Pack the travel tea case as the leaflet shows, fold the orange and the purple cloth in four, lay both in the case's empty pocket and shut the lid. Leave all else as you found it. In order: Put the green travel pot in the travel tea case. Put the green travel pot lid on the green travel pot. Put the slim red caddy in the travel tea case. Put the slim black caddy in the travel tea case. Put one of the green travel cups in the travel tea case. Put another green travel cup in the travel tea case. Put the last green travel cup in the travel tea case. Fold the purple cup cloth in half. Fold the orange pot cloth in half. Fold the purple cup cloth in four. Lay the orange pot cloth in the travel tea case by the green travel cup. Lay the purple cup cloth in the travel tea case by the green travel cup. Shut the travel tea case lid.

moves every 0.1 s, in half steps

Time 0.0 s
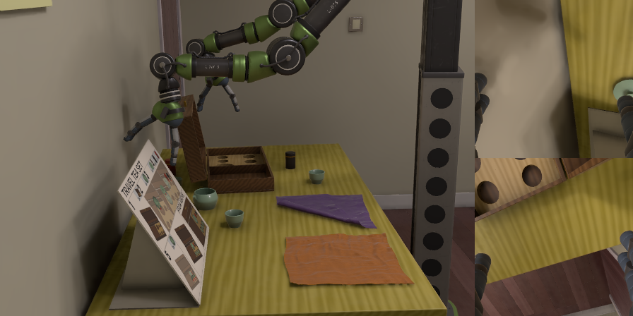C516 R480607806500600500403500523126t500425646i512574647m488574647e544521798 L440607660452588494586545476126t500575645i512426647m488426647e538545674

R507496500 L504498501t500499500i500501500m500501500
L519498501500498500500t500491500i500509500m500509500
L542500500500496500500t500493502i500503501m500503501
L570514499503480500500t500486504i500510503m500510503
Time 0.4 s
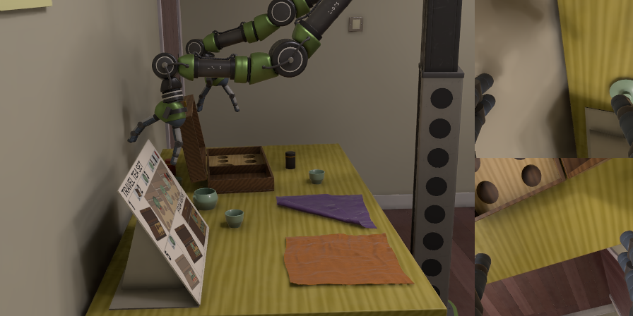C516 R480607806500600500403500523126t500425646i512574647m488574647e543519798 L442607660453588494586545477120t500568647i512431647m488431647e539547674

L592532495507456497500t500497499i500504499m500504499
L592546492511428495500t500500498i500502499m500502499
L576552491513406492500t500503497i500500498m500500498
L555546495515392489500t500500499i500499500m500499500
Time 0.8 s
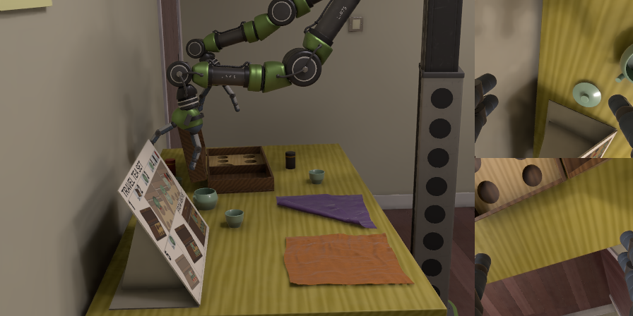C516 R481607806500600500403500523126t500425646i512574647m488574647e543519798 L455613658459589482589543511114t500566646i512435647m488435647e549553674

L543536499518386486500t500486503i500511502m500511502
L539522504521384485500t500498500i500503500m500503500
L543508506523384485500t500490501i500508501m500508501
L549496508527384483500t500505499i500496499m500496499
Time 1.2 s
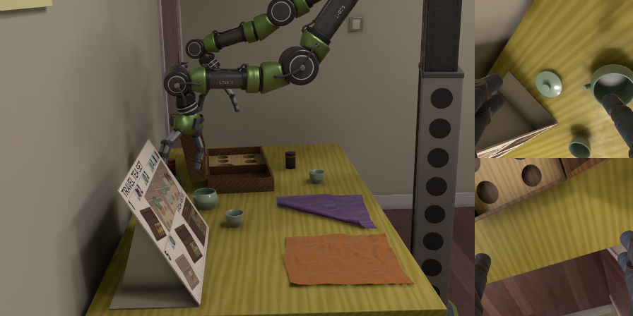C516 R480607806500600500403500523126t500425646i512574647m488574647e543519798 L461618658480594473569533565099t500558647i512441648m488441648e547552673

L553486511533386485500t500504499i500497499m500497499
L558482515537386487500
L561484522540388492500
L560508526538394498500
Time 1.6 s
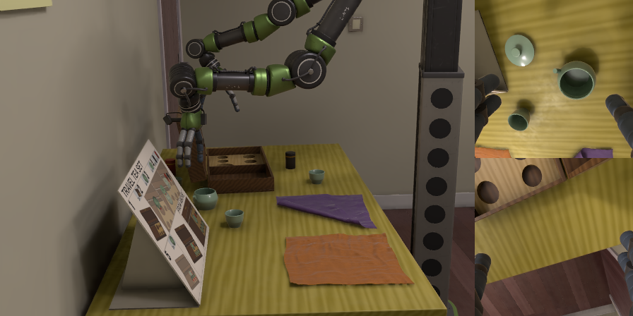C516 R480607805500600500403500523126t500425646i512574647m488574647e543519798 L470616661498599485521515597108t500563646i512438647m488438647e551554669

L554542531536402501500
L543568526528424503500
L528576520518450503500
L515562511
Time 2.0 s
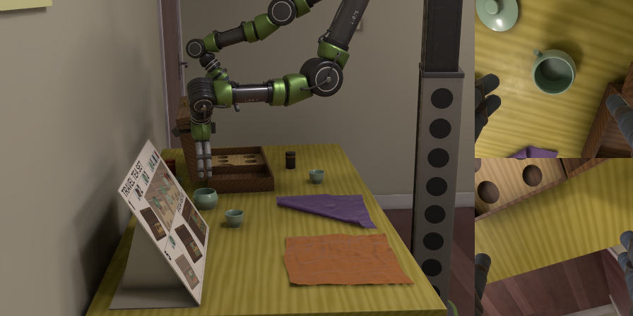C516 R481607805500600500403500523126t500425646i512574647m488574647e543519798 L476625665501600499482501598108t500563646i512438647m488438647e562560669

hold
hold
hold
L504500501
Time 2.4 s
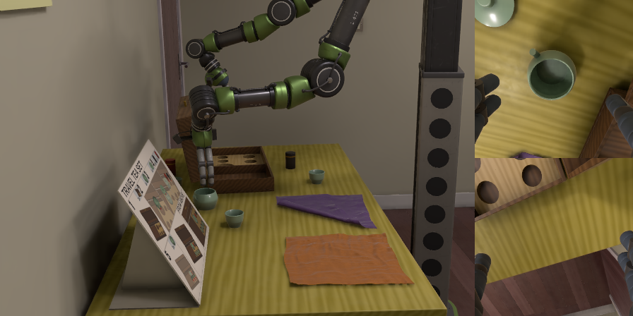C516 R480607805500600500403500523126t500425646i512574647m488574647e543519798 L476629665500600500479500598108t500563646i512438647m488438647e563561669

hold
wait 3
L503496502
hold
hold
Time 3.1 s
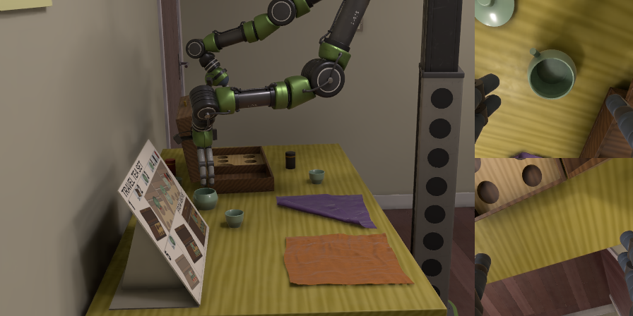C516 R480607805500600500403500523126t500425646i512574647m488574647e543519798 L476628665500600500480500598108t500563646i512438647m488438647e563561669

hold
L503502500
L503518500t500496500i500504500m500504500
L501538498
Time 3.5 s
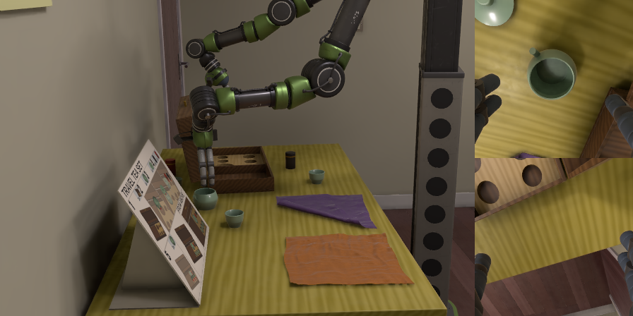C516 R480607806500600500403500523126t500425646i512574647m488574647e543519798 L476630665500600500480500598105t500561646i512440647m488440647e563561669

L501554498t500496500i500504500m500504500
L500560497t500496500i500504500m500504500
L500558497t500496500i500504500m500504500
L501554498t500496500i500504500m500504500
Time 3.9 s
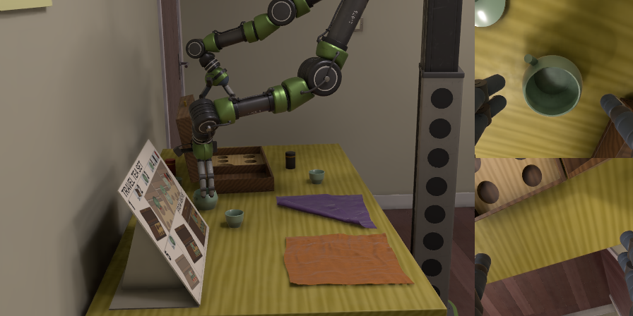C516 R480607805500600500403500523126t500425646i512574647m488574647e543519798 L476639665500600500480500598095t500557646i512444647m488444647e561560668

L503550500t500496500i500505500m500505500
L503544500t500496500i500505500m500505500
L503530500t500496500i500505500m500505500
Lt500496500i500505500m500505500
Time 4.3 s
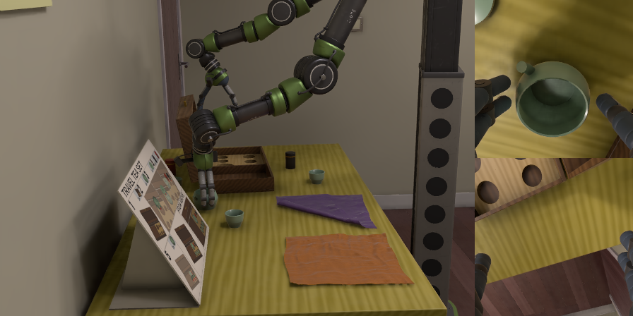C516 R480607805500600500403500523126t500425646i512574647m488574647e543519798 L476645664500600500480500598086t500552646i512450647m488450647e558558668

Lt500496500i500505500m500505500
Lt500496500i500505500m500505500
Lt500496500i500505500m500505500
Lt500496500i500505500m500505500
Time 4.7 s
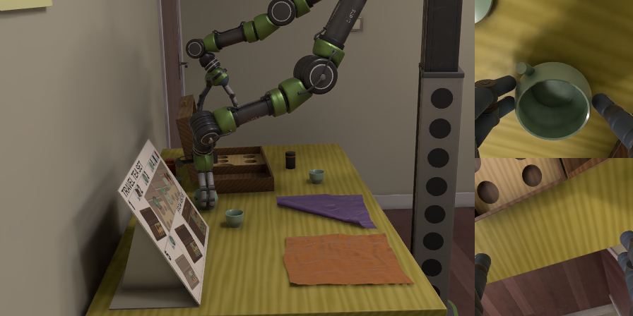C516 R480607805500600500403500523126t500425646i512574647m488574647e543519798 L476646664500600500480500598076t500548646i512455647m488455647e558558668

Lt500496500i500505500m500505500
Lt500496500i500505500m500505500
Lt500495500i500505500m500505500
Lt500501500i500501500m500501500
Lt500495500i500503500m500503500
L502498501t500490499i500507499m500507499
Lt500485498i500510499m500510499
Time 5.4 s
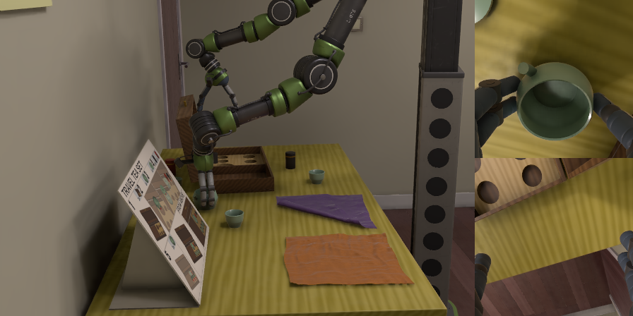C516 R480607805500600500403500523126t500425646i512574647m488574647e543519798 L476646664500600500480500598068t500544646i512459647m488459647e558558668

Li500511499m500510499
L502494501t500486498i500512499m500512499
L503476502
L505452504500502500500
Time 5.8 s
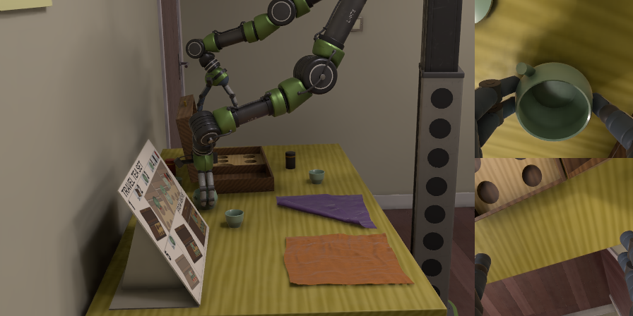C516 R480607805500600500403500523126t500425646i512574647m488574647e543519798 L476646664500600500480500598066t500542645i512459647m488460647e558558668

L511422505496510502500
L520402510492520504500
L534402517485536507500
L546418526480550508500
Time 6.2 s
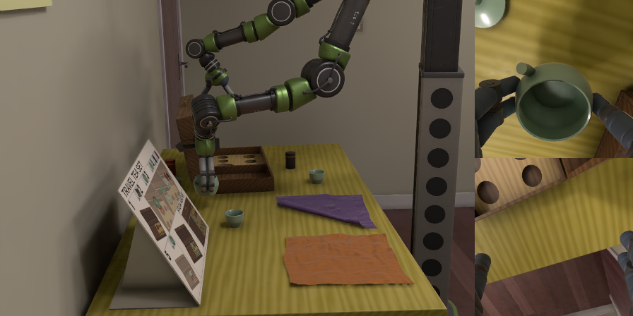C516 R480607805500600500403500523126t500425646i512574647m488574647e543519798 L478633665498600497488503599066t500542645i512459647m488460647e564561670

L551440532477560508500
L550458536477566511500
L547472541477568511500
L543480543479568512500
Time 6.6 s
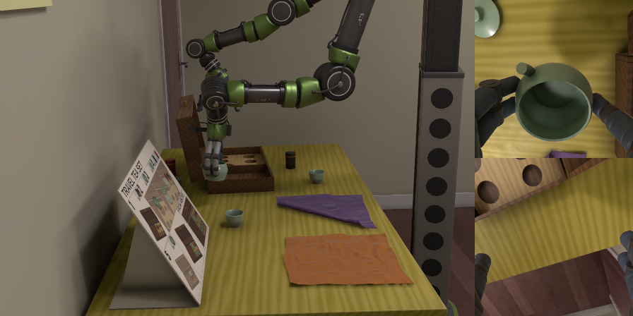C516 R480607806500600500403500523126t500425646i512574647m488574647e543519798 L485626670490599487520515597066t500542645i512459647m488460647e573565674

L539488545481568513500
L535492547483570513500
L530494551483570513500
L524496552485570514500
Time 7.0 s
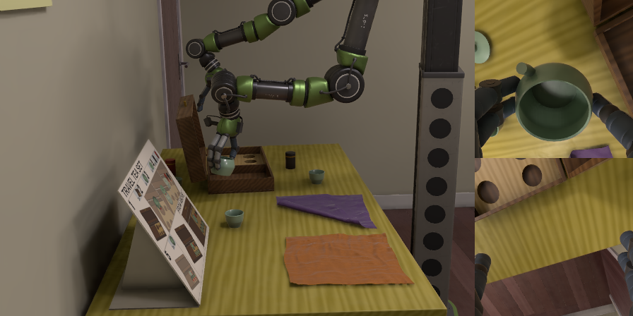C516 R480607806500600500403500523126t500425646i512574647m488574647e543519798 L490624677477596483551526582066t500542645i512459647m488460647e580567677

L520500554486570512500
L518500557486570512500
L514502559489570512500
L511502560489572512500
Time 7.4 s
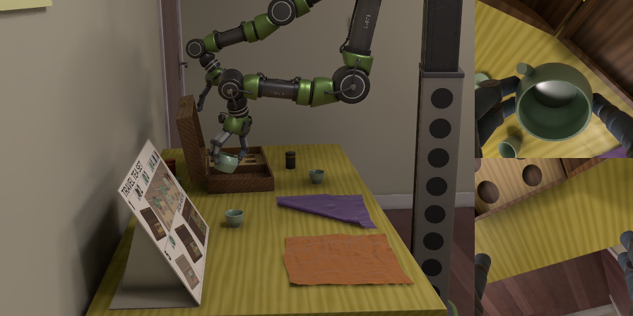C516 R480607806500600500403500523126t500425646i512574647m488574647e543519798 L492624685465593487575536556066t500543645i512459647m488460647e585568679

L508502560492572511500
L507502559492572511500
L505502561495572511500
L503502561496572509500
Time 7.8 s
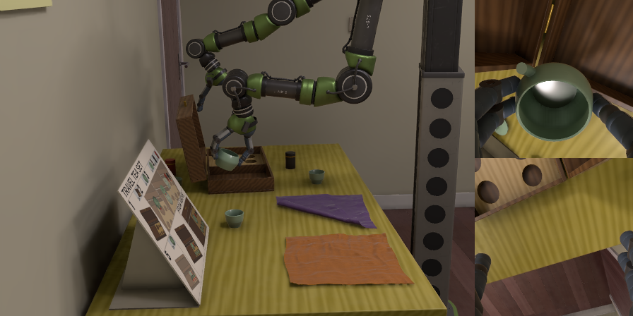C516 R480607806500600500403500523126t500425646i512574647m488574647e543519798 L492625695457590498587543523066t500543645i512460647m488460647e587568681

L503502561495572506500
L500502562495572506500
L498500560496572505500
L497498559498574503500
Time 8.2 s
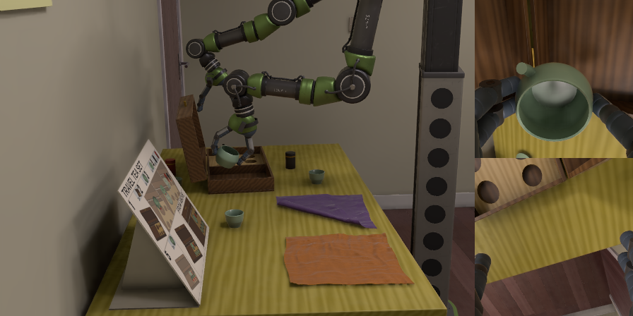C516 R480607806500600500403500523126t500425646i512574647m488574647e543519798 L492625704455589513588546489066t500543645i512460647m488460647e586568682

L497496559497574500500
L498496558496574499500
L496496556494572498500
L493494557492572497500
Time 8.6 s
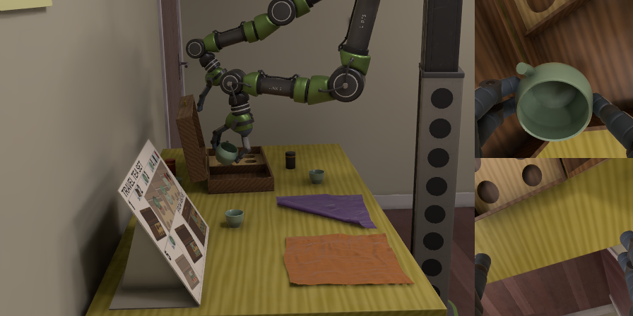C516 R480607806500600500403500523126t500425646i512574647m488574647e543519798 L491625714463589527577545455066t500543645i512460647m488460647e582567684

L495492555491572496500
L493490557491572496500
L496490556488572496500
L496488556488572496500
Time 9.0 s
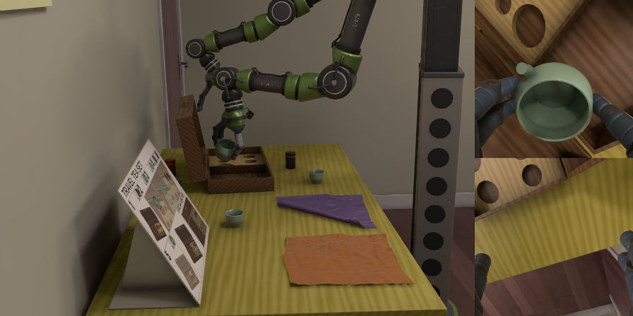C516 R480607806500600500403500523126t500425646i512574647m488574647e543519798 L490624722477591534556541428066t500543645i512460647m488460647e576565688

L496486556485572497500
L497484555485572497500
L497484555482570497500
L497482555481570499500
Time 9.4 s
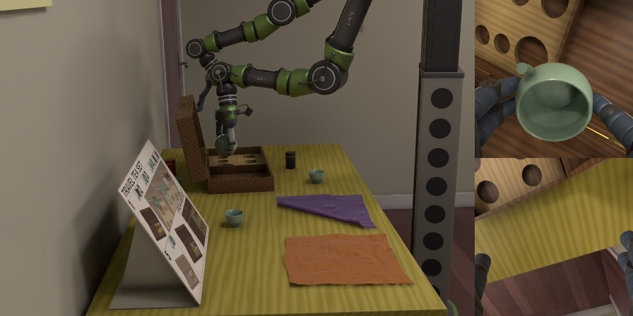C516 R480607806500600500403500523126t500425646i512574647m488574647e543519798 L490623731491594533525534409066t500543645i512460647m488460647e570563693

L497482555480570500500
L499480556479570502500
L502480556478568504500
L502480556476568505500
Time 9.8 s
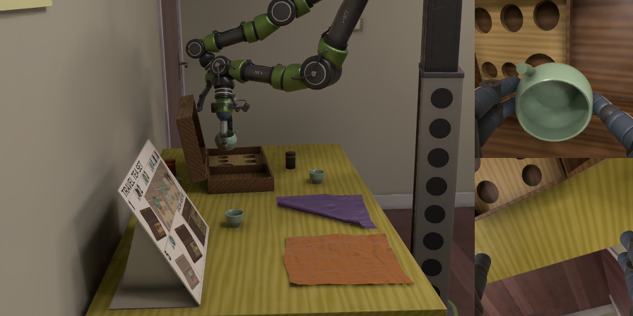C516 R480607806500600500403500523126t500425646i512574647m488574647e543519798 L490620739502597523490523403066t500543645i512460647m488460647e566560699

L503482554475568507500
L505488555475568507500
L506500554476566510500
L508516550476562512500
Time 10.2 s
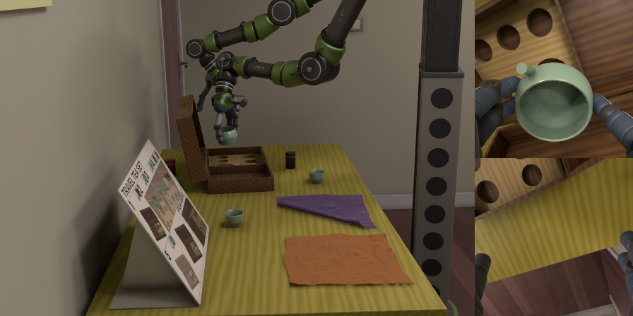C516 R480607806500600500403500523126t500425646i512574647m488574647e543519798 L490619747504599509456510411066t500543645i512460647m488460647e565558706

L508538540482550512500
L506550529489536509500
L504544515494520505500
hold
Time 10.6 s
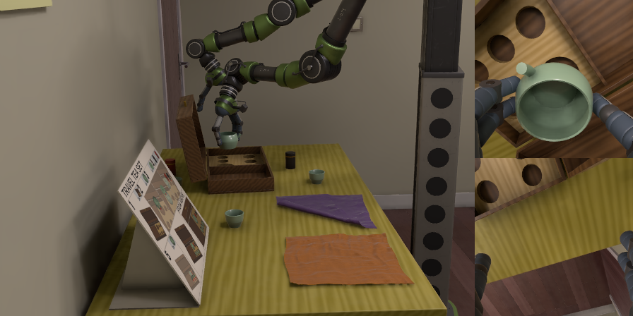C516 R480607806500600500403500523126t500425646i512574647m488574647e543519798 L491625752500600500437501423066t500543645i512460647m488460647e566557709

hold
hold
hold
hold
hold
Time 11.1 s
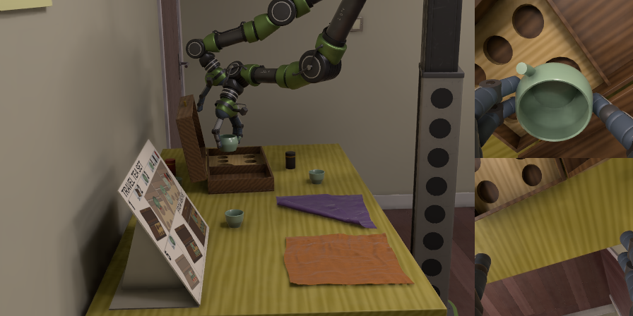C516 R480607806500600500403500523126t500425646i512574647m488574647e543519798 L491627753500600500436500423066t500543645i512460647m488460647e566557709

hold
L502498497
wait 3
L501498498
hold
hold
L495514496
L490532497
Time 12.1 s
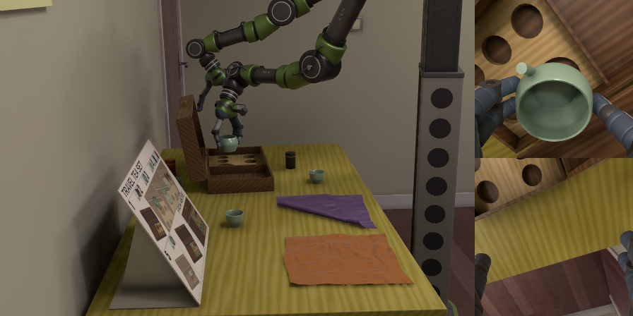C516 R480607806500600500403500523126t500425646i512574647m488574647e543519798 L490628752500600500436500423066t500543645i512460647m488460647e566557709

L484550495500502500500
L481556496
L484556495
L488552496
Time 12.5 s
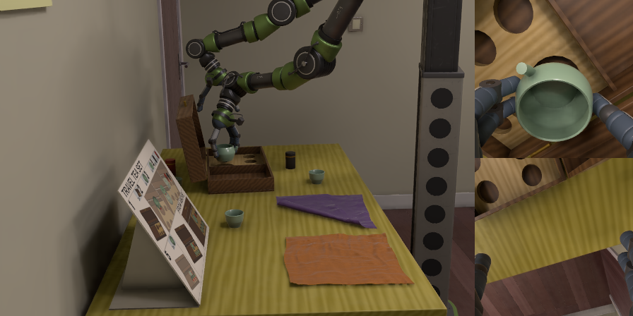C516 R480607806500600500403500523126t500425646i512574647m488574647e543519798 L487636752500600500435500424066t500543645i512460647m488460647e562555711

L494544498
L500538497
L501532498
L504526498
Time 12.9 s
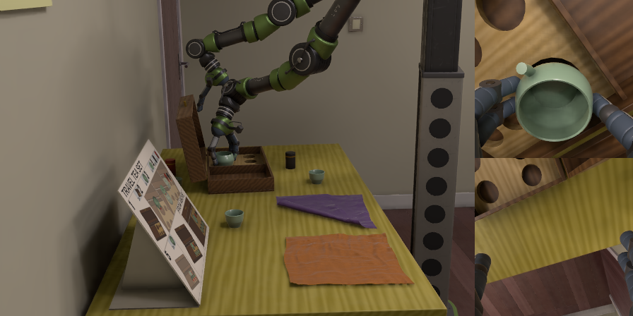C516 R480607806500600500403500523126t500425646i512574647m488574647e543519798 L486643752500600500435500424066t500543645i512460647m488460647e559552714

L504518498
hold
hold
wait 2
L501500498t500490500i500509499m500509499
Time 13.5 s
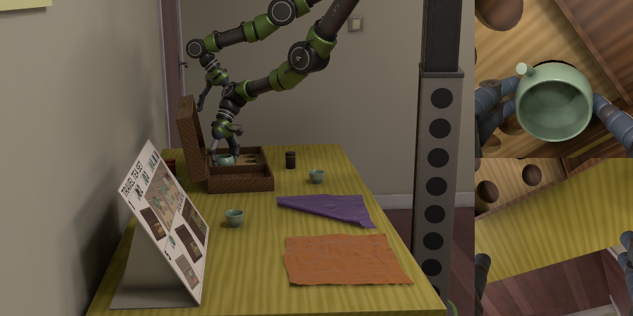C516 R480607806500600500403500523126t500425646i512574647m488574647e543519798 L487644752500600500435500424066t500543645i512460647m488460647e558551715

Lt500497500i500503500m500503500
Lt500501500i500499500m500499500
Lt500502500i500498500m500498500
Lt500503500i500496500m500496500
hold
Li500497500m500497500
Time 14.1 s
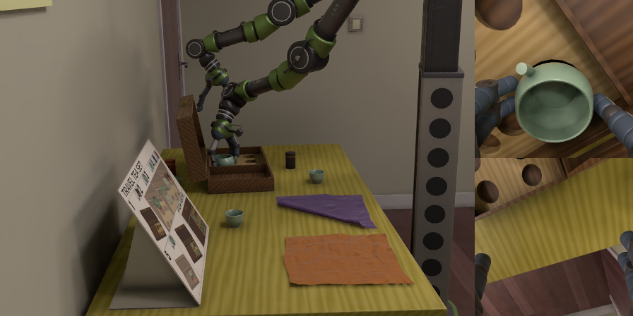C516 R480607806500600500403500523126t500425646i512574647m488574647e543519798 L486645752500600500435500424074t500547645i512455647m488456647e558551715

hold
L504494498
L504480498
L504462498
L501442498
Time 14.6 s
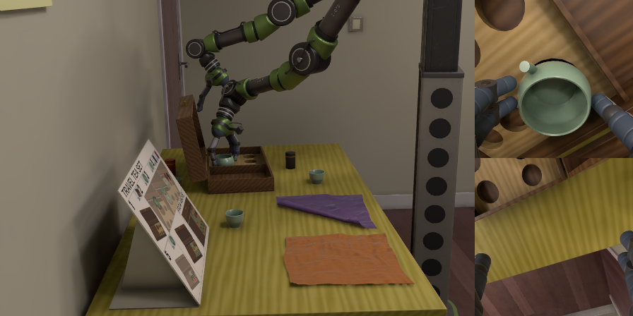C516 R480607806500600500403500523126t500425646i512574647m488574647e543519798 L487642752500600500435500424075t500547645i512455647m488455647e559552714

L501430498
L501428498
L501434498
L504454498
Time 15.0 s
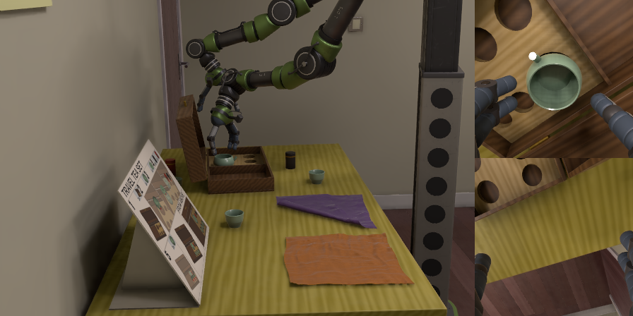C516 R480607806500600500403500523126t500425646i512574647m488574647e543519798 L486632752500600500435500424075t500547645i512455647m488455647e562555711

hold
hold
hold
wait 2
L506492475t500491500i500509500m500505500
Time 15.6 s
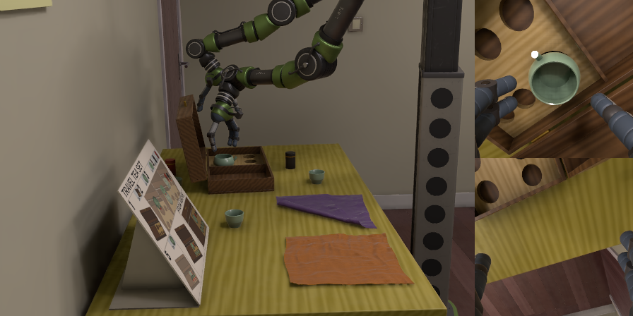C516 R480607806500600500403500523126t500425646i512574647m488574647e543519798 L487629752500600500435500424075t500547645i512455647m488455647e563555711

L510486445499500502500t500489500i500510500
L516476406498500503500t500495500i500505500m500505500
L520468374496500505500t500495500i500505500m500505500
L520462349495502506500m500505500
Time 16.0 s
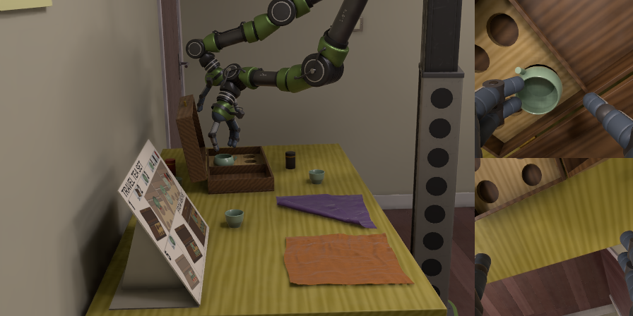C516 R480607806500600500403500523126t500425646i512574647m488574647e543519798 L488627741499600499435499424060t500539645i512462647m488460647e569560703

L520460336494502505500t500499500i500501500m500501500
L511460331494502505500t500496500i500503500m500503500
L504462330494502505500t500499500i500501500
L493466329493504507500t500496500i500504500m500504500
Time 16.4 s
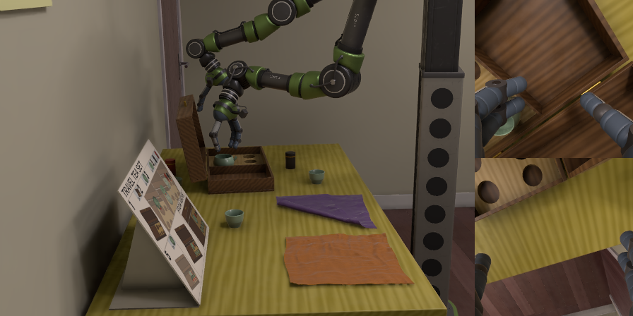C516 R481607806500600500403500523126t500425646i512574647m488574647e543519798 L490621716496600497434495425054t500535645i512465647m488464647e580566690

L483470329493504507500t500501500i500499500m500502500
L470474330494506505500i500499500
L459476332494506505500i500499500
L449480335494506505500
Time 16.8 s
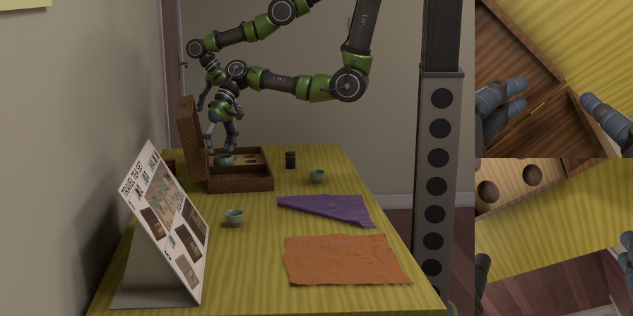C516 R481607806500600500403500523126t500425646i512574647m488574647e543519798 L486617691493600494432491427053t500535645i512465647m488465647e585568683

L441484336492506504500
L433490340494508505500
L427496341494508505500
L423504343494508505500
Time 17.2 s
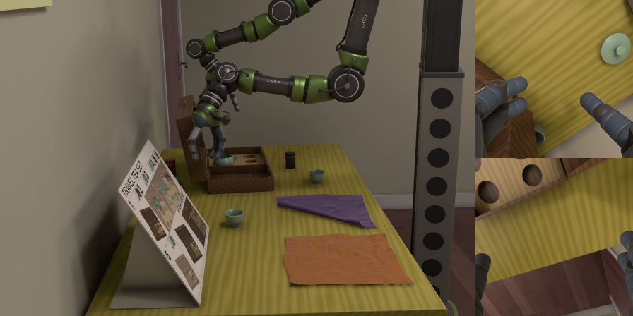C516 R480607806500600500403500523126t500425646i512574647m488574647e543519798 L476615666491599492430488430053t500536645i512465647m488465647e580567680

L420516348494508505500
L423538361494508505500
L430560378494508505500
L447570413
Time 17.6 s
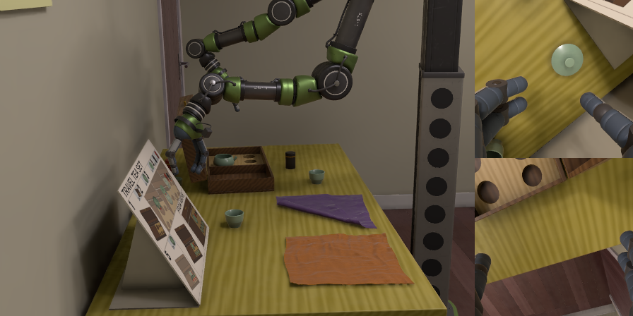C516 R480607806500600500403500523126t500425646i512574647m488574647e543519798 L464620644489599490427485433053t500536645i512465647m488465647e569563674

L467570447
L484550474
L496530492
hold
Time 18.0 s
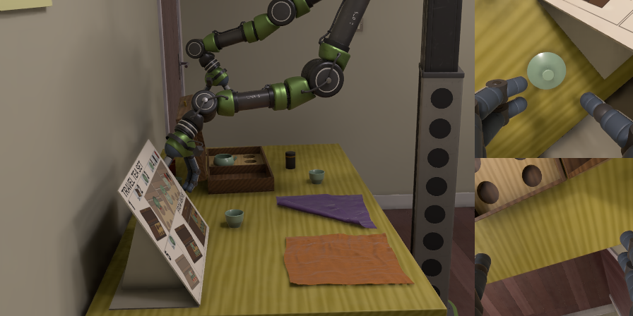C516 R480607805500600500403500523126t500425646i512574647m488574647e543519798 L459629637488599489426483434053t500536645i512465647m488465647e563561672

hold
hold
hold
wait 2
L502496504
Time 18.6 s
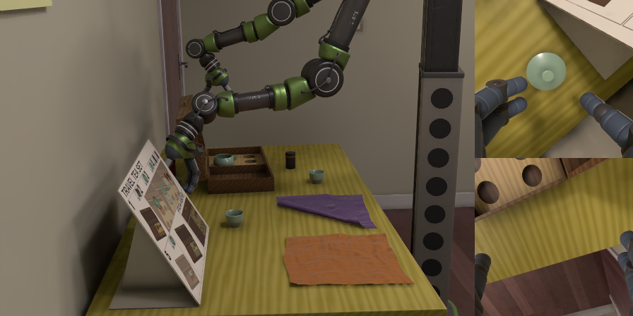C516 R480607805500600500403500523126t500425646i512574647m488574647e543519798 L459630637487599488426483434053t500536645i512465647m488465647e563561672

hold
hold
hold
hold
L501518498t500495500i500505500m500505500
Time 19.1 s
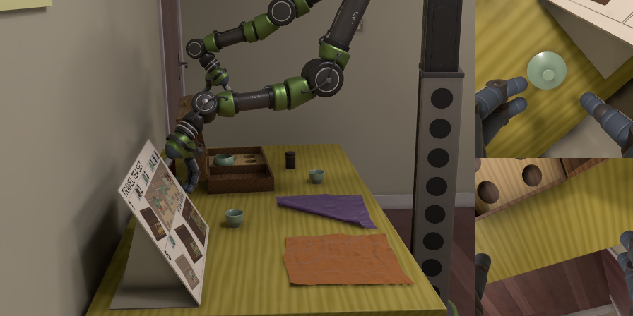C516 R480607805500600500403500523126t500425646i512574647m488574647e543519798 L459629638487599488426483434053t500536645i512465647m488465647e563561672

L500538497
L500554497t500495500i500505500m500505500
L500560497t500495500i500505500m500505500
L500556497t500495500i500505500m500505500
